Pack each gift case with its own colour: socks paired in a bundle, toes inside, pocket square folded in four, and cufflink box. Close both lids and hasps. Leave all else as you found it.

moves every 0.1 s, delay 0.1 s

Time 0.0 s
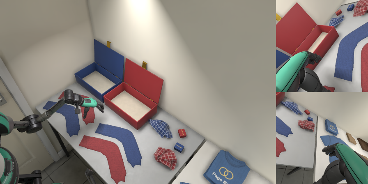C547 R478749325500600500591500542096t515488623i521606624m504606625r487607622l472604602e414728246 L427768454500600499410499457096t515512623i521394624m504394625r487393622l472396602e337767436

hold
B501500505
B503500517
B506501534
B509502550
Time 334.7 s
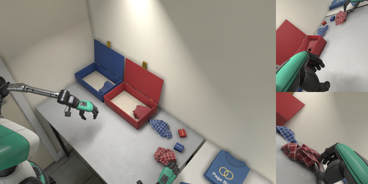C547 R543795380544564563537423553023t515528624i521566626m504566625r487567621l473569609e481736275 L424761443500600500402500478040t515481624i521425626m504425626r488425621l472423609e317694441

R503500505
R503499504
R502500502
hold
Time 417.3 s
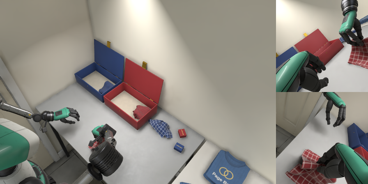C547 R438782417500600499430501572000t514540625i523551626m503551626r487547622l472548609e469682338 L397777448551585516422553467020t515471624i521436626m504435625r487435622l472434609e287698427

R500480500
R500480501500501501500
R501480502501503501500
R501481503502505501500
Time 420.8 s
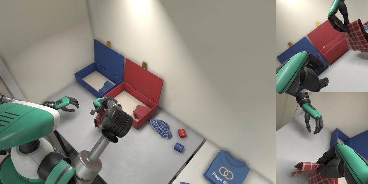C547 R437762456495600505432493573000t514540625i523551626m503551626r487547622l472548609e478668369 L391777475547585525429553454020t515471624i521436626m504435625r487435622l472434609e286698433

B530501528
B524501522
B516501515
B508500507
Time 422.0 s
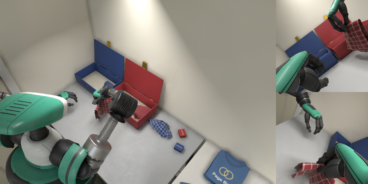C547 R434762471495600504426493567000t514540625i523551626m503551626r487547622l472548609e483668390 L386777486545585528433553448020t515471624i521436626m504435625r487435622l472434609e286698436

hold
hold
hold
hold
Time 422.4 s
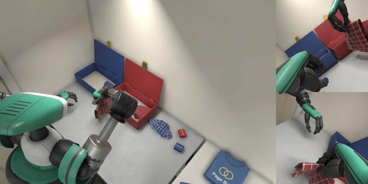C547 R434762471495600504426493567000t514540625i523551626m503551626r487547622l472548609e483668390 L386777486545585528433553448020t515471624i521436626m504435625r487435622l472434609e286698436

hold
hold
hold
hold
hold
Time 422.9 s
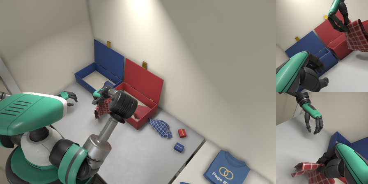C547 R434762471495600504426493567000t514540625i523551626m503551626r487547622l472548609e483668390 L386777486545585528433553448020t515471624i521436626m504435625r487435622l472434609e286698436

hold
R499498501501500501500
R498496502503501503500
R498494503504502504500
R498493503504502504500
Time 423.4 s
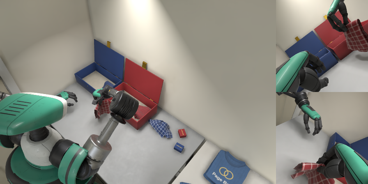C547 R433761471493599507427490568000t514540625i523551626m503551626r487547622l472548609e484669390 L386777486545585528433553448020t515471624i521436626m504435625r487435622l472434609e286698436

R497493503504502505500
R497494504505502505500
R497493505506502505500
R497492505506503505500
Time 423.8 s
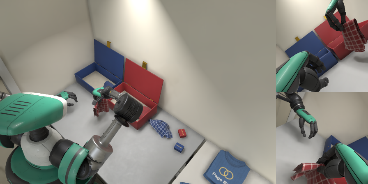C547 R432758473487598513430481569000t514540625i523551626m503551626r487547622l472548609e488671388 L386777486545585528433553448020t515471624i521436626m504435625r487435622l472434609e286698436

R497492505506504506500
R497491505505504506500
R498491505505504505500
R499491505505504505500
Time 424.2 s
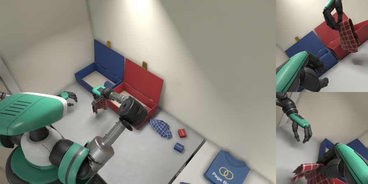C547 R431754476480596522435471570000t514540625i523551626m503551626r487547622l472548609e493675386 L386777486545585528433553448020t515471624i521436626m504435625r487435622l472434609e286698436

R500491504505505504500
R501491504504506503500
R501491504503506502500
R502491504502507501500
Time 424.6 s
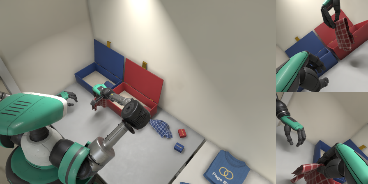C547 R431751478477593529442463573000t514540625i523551626m503551626r487547622l472548609e496677384 L387777486545585528433553448020t515471624i521436626m504435625r487435622l472434609e286698436

R502490503501508501500
R503490503501509500500
R504490504501510500500
R504490504501511499500
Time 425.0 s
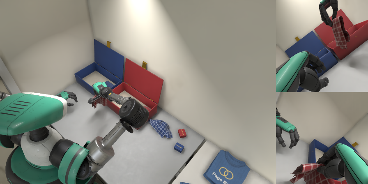C547 R432747480480592533451461578000t514540625i523551626m503551626r487547622l472548609e494673382 L386777486545585528433553448020t515471624i521436626m504435625r487435622l472434609e286698436

R505490505501512499500
R504490505501512499500
R505491505501513500500
R505491506502513500500
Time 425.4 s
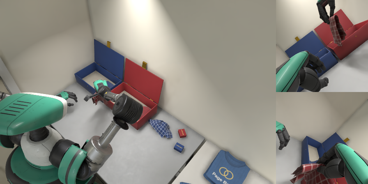C547 R434743482486592537464461585000t514540625i523551626m503551626r487547622l472548609e488666382 L386777486545585528433553448020t515471624i521436626m504435625r487435622l472434609e286698436

R506492506501513500500
R505494506501513500500
R505495506500513501500
R505497506500513502500e489495504
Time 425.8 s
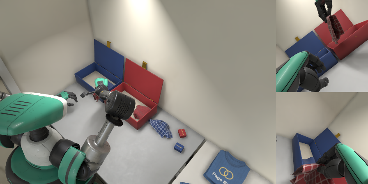C547 R436740484493591540481459589000t514540625i523552626m503551626r487547622l472548609e481660382 L386777486545585528433553448020t515471624i521436626m504435625r487435622l472434609e286698436

R506498507499512502500e493499504
R507500506498511501500e494500505
R508500506496511501500e491498504
R508498505496511501500e490496503
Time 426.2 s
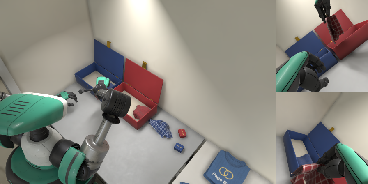C547 R439740487497592539497461592000t514540625i523552626m503551626r487547622l472548609e477659384 L386777486545585528433553448020t515471624i521436626m504435625r487435622l472434609e286698436

R508499504495511501500e489496504
R509498505494511501500e489496504
R510499505493510501500e490498504
R510500505493510501500e493500505
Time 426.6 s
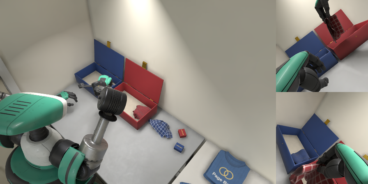C547 R443740489500595532512468594000t514540625i523552626m503551626r487547622l472548609e473657385 L386776486545585528433553448020t515471624i521436626m504435625r487435622l472434609e286698436

R510499505493510500500e497503505
R510498505493510500500e503507507
R511500504492510501500e508511508
R511499505492510501500e510513509
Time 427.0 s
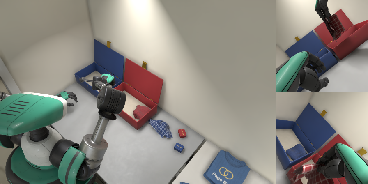C547 R447740490503597522525478594000t514540625i523552626m503551626r487547622l472548609e472659388 L386777486545585528433553448020t515471624i521436626m504435625r487435622l472434609e286698436

R511500505493510501500e510515510
R510500506493510501500e509516511
R510500506494510501500e509517511
R510499507494509501500e507517511
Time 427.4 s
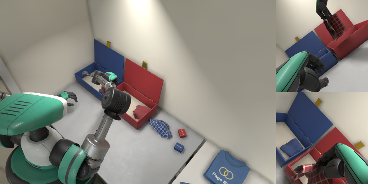C547 R452740492504599511538488592000t514540625i523552626m503551626r487547622l472548609e476664391 L386776486545585528433553448020t515471624i521436626m504435625r487435622l472434609e286698436

R511501508495510502500e506519512
R512501510496510502500e504519513
R513505512496510502500e504522514
R514506514496510502500e501523516
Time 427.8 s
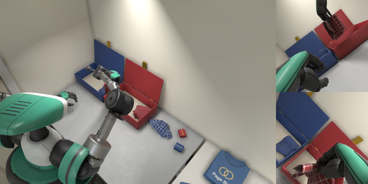C547 R456741496502600504551495586000t514540625i523552626m503551626r487547622l472548609e478672396 L386777486545585528433553448020t515471624i521436626m504435625r487435622l472434609e286698436

R513510513496510503500e500525517
R512511512496509503500e500525514
R510512509497507502500e500521510
R508512506498506502500e499516508
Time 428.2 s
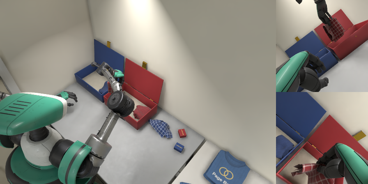C547 R462745500498600498562503579000t514540625i523552626m503551626r487547622l472548609e479681402 L386777486545585528433553448020t515471624i521436626m504435625r487435622l472434609e286698436

R504511503499504501500
R501512501499503501500
R499512500499502501500
R499513499499502501500
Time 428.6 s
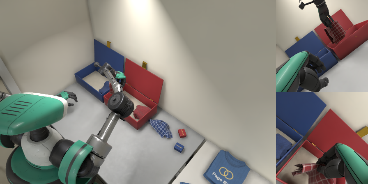C547 R463750502496600496566506575000t514540625i523552626m503551626r487547622l472548609e478686405 L386776486545585528433553448020t515471624i521436626m504435625r487435622l472434609e286697436

R500514499499501501500
R500514499499501501500
R499513499
R498512498
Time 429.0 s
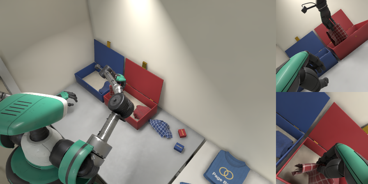C547 R463755501495600494567508574000t514540625i523552626m503551626r487547622l472548609e478689406 L386777486545585528433553448020t515471624i521436626m504435625r487435622l472434609e286697436

R498511497
R499510497
R499506498
hold
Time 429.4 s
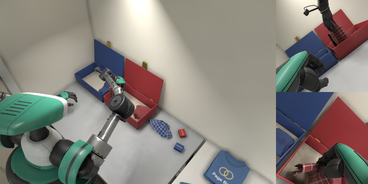C547 R462760500495600494567508574000t514540625i523552626m503551626r487547622l472548609e479691406 L386777486545585528433553448020t515471624i521436626m504435625r487435622l472434609e286697436

R500500500499501500500
hold
hold
hold
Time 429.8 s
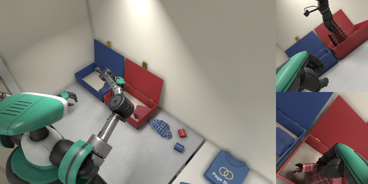C547 R462760500495600493568509573000t514540625i523552626m503551626r487547622l472548609e478692407 L386777486545585528433553448020t515471624i521436626m504435625r487435622l472434609e286697436

R498500498500499501500
R497502497
R496503496499500501500
R496505495499500501500
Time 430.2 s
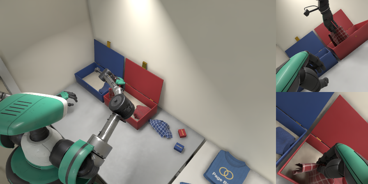C547 R461761500494600493567509574000t514540625i523552626m503551626r487547622l472548609e479691406 L386777486545585528433553448020t515471624i521436626m504435625r487435622l472434609e286698436

R495505495498500502500
R496506495
R495507495499500502500e499499501
R496508496499500501500
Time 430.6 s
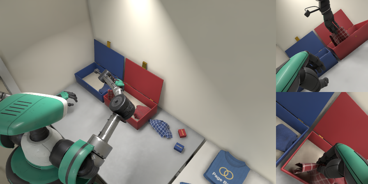C547 R459763498492599491567512573000t514540625i523552626m503551626r487547622l472548609e479692406 L386777486545585528433553448020t515471624i521436626m504435625r487435622l472434609e286698436

R497508497499500501500
R498510497
R499511499
R500512500e502509501
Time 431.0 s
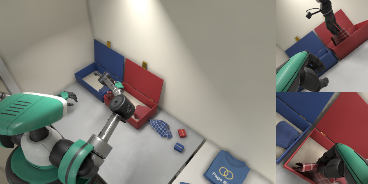C547 R458767496490599490567514573000t514540625i523552626m503551626r487547622l472548609e479693407 L386777486545585528433553448020t515471624i521436626m504435625r487435622l472434609e286698436

R500514500e503512501
R500514500e503514502
R501511502
R503508504
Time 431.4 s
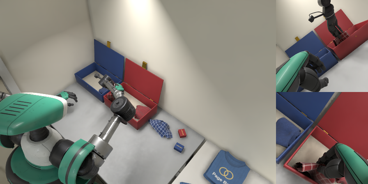C547 R458772496490599490567514573000t514540625i523552626m503551626r487547622l472548609e480697407 L386777486545585528433553448020t515471624i521436626m504435625r487435622l472434609e286698436

R506506507
R509505510
R511504512
R511505512
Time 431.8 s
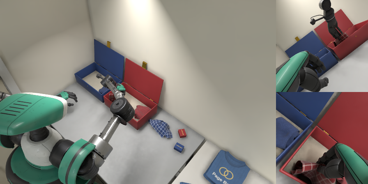C547 R461775500490599490567514573000t514540625i523552626m503551626r487547622l472548609e479700409 L386776486545585528433553448020t515471624i521436626m504435625r487435622l472434609e286698436

R509506510
R508508509
R508509508501500499500
R507510508502500499500
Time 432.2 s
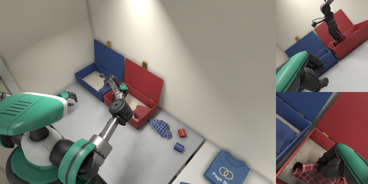C547 R465778504490599490567514573000t514540625i523552626m503551626r487547622l472548609e477704410 L386777486545585528433553448020t515471624i521436626m504435625r487435622l472434609e286698436

R507510508502500499500
R507510508502500499500
R506510507
R506510506501500498500
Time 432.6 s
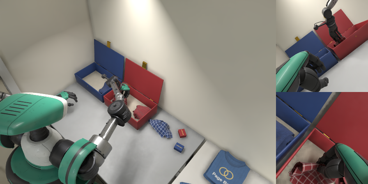C547 R468782507492599492567512573000t514540625i523552626m503551626r487547622l472548609e475708412 L386777486545585528433553448020t515471624i521436626m504435625r487435622l472434609e286698436

R505510506
R505510506502500499500
R504510505
R504510504502500499500
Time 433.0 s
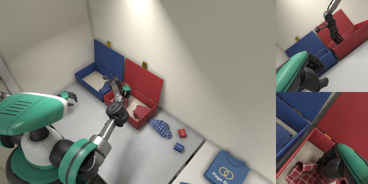C547 R470786510493600493567510574000t514540625i523552626m503551626r487547622l472548609e472712413 L386777486545585528433553448020t515471624i521436626m504435625r487435622l472434609e286698436

R504509504
R503509504501500499500
R502508503501500499500
R501508503501500499500
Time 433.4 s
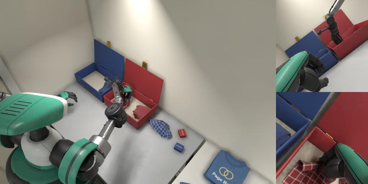C547 R471790511494600495567508574000t514540625i523552626m503551626r487547622l472548609e470716414 L386777486545585528433553448020t515471624i521436626m504435625r487435622l472434609e286698436

R502508502501500499500
R502507501501500499500
R501505501501500499500
R500505501e498508499
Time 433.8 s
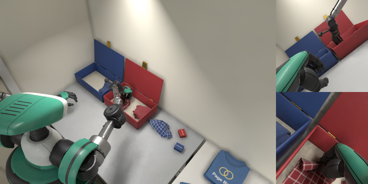C547 R472793512496600496567506574000t514540625i523552626m503551626r487547622l472548609e468718414 L386777486545585528433553448020t515471624i521436626m504435625r487435622l472434609e286698436

hold
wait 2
Rt503526489m502492496l500501500
R501500501501500499500t503517493i497492496m501497497r500505500l499505501
R502500501502500498500t501500498i498504499m501508499r499514501l499512501
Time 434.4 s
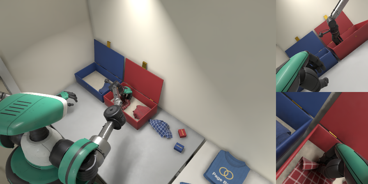C547 R472795512496600496567506574000t514541625i523552626m503551626r487547622l472549609e468721414 L386777486545585528433553448020t515471624i521436626m504435625r487435622l472434609e286698436

R502499502503500497500t501488499i498512499m501509498r500516500l500518500e503503498
R502499502503501497500t501485500i499515500m501512499r501510500
R502499502503501497500t500487501i499511500m500510500r501508499l501507499
R502499502503500497500t500495501i500504500m500506501l501503500
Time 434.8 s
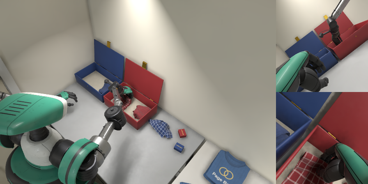C547 R473794513499600500568501574015t515532624i521563625m504561624r487562622l472566610e469721413 L386776486545585528433553448020t515471624i521436626m504435625r487435622l472434609e286698436

R502499502503500497500r500503500
R502499502503500498500i500499500
Ri500499500
hold
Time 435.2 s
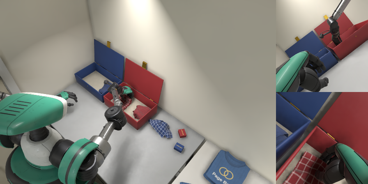C547 R474794514503600503568495574025t515527625i521567625m504567625r488567622l473569610e469721413 L386777486545585528433553448020t515471624i521436626m504435625r487435622l472434609e286698436

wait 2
R501500500500500499500
R501500500501500499500
R501500501502500498500
R501499501502500498500
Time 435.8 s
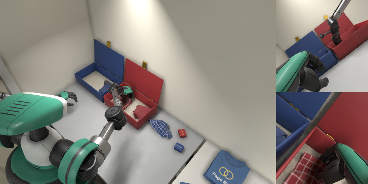C547 R474794514504600504568494574024t515527625i521566625m504567625r488567622l473569610e469721413 L386777486545585528433553448020t515471624i521436626m504435625r487435622l472434609e286698436

R501499501502500498500
R501499501503501498500
R502499501503500497500
R501499501503500497500
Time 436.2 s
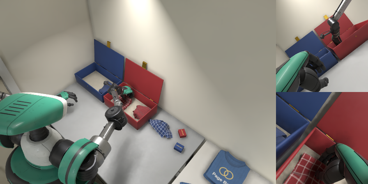C547 R475794515507599508568489573024t515527625i521566625m504567625r488567622l473569610e470721413 L386777486545585528433553448020t515471624i521436626m504435625r487435622l472434609e286698436

R501498501503500497500
R501498501503500497500
R501498501503500497500m499500500
R501498501502500498500m499501500
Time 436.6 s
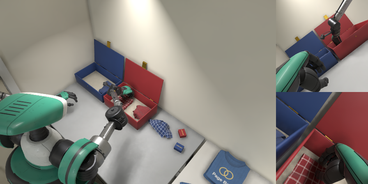C547 R475794516511599512567484572024t515527625i521566625m504566625r488567622l473569610e470720413 L386777486545585528433553448020t515471624i521436626m504435625r487435622l472434609e286698436

R501496501502500498500
R502494501502500498500
R501493500502500498500
R501493500502500498500
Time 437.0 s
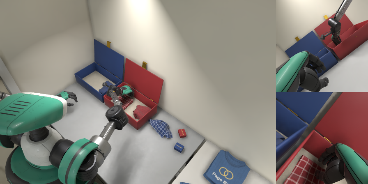C547 R476792516514598515566479572023t515527625i521566625m504565625r488567622l473569610e471720413 L386777486545585528433553448020t515471624i521436626m504435625r487435622l472434609e286698436

R500494500m500502501
R500495500501500499500
R501496500m501502500
hold
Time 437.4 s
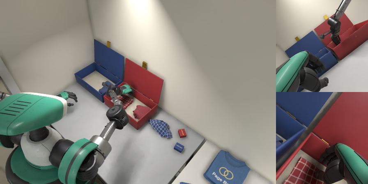C547 R476790516517597517566476571024t515527625i521566625m504566626r488567622l473569610e472718413 L386777486545585528433553448020t515471624i521436626m504435625r487435622l472434609e286698436

hold
hold
R499493499
R498486498
R498480496
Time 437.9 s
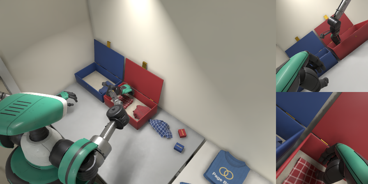C547 R476789516517597517566476571024t515527625i521566625m504567625r488567622l473569610e473717412 L386777486545585528433553448020t515471624i521436626m504435625r487435622l472434609e286698436

R497478494500500501500m500499500
R497476492e511480495
R496474489
R498472484
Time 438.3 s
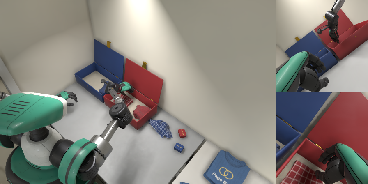C547 R475780514516597518566476571024t515527625i521566625m504567625r488567622l473569610e477711411 L386777486545585528433553448020t515471624i521436626m504435625r487435622l472434609e286698436

R500471478500500500500
R503472472
R505474468500500499500
R507481467500500499500e523479478
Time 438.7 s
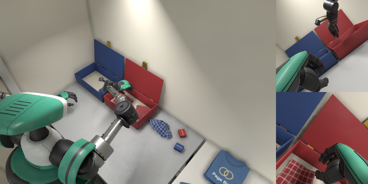C547 R475769506517597519566475571024t515527625i521566625m504567625r488567622l473569610e485702405 L386777486545585528433553448020t515471624i521436626m504435625r487435622l472434609e286698436

R508489466501500499500e523483476
R511495466e523488475
R513497465500500499500e522492475
R514497465500500499500e521493474
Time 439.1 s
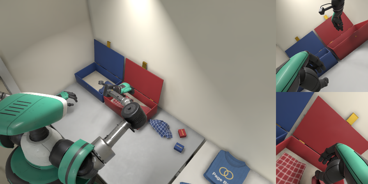C547 R478763493518596520565473571024t515527625i521566625m504567625r488567622l473569610e494695395 L386777486545585528433553448020t515471624i521436626m504435625r487435622l472434609e286698436

R515498464501500499500e521495472
R517499464e522497469
R518498464501500499500e520497467
R519499465e518499467
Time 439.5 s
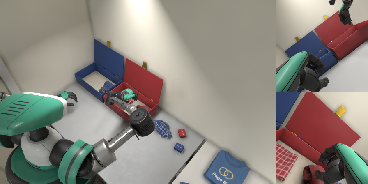C547 R484762479520596522565470570024t515527625i521566625m504567625r488567622l473569610e503693384 L386777486545585528433553448020t515471624i521436626m504435625r487435622l472434609e286698436

R519499466501500499500e517500465
R519500468501500499500e516504465
R518499470501500499500e516512464
R517499473e514515466
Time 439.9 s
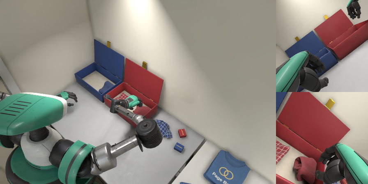C547 R491762465521595524564468570024t515527625i521566625m504567625r488567622l473569610e510693369 L386777486545585528433553448020t515471624i521436626m504435625r487435622l472434609e286698436

R516501476500500499500
R514500480501500499500e508512472
R511500484e506513475
R507500490e504511484
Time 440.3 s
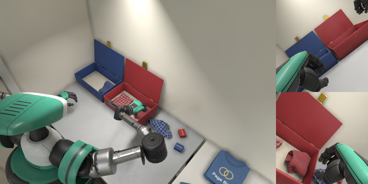C547 R498761455522594525564466569024t515527625i521566625m504567625r488567622l473569610e515698356 L386776486545585528433553448020t515471624i521436626m504435625r487435622l472434609e286698436

hold
hold
hold
R502501494501500498500t500499500i500501500m500501500r500501500l500501500
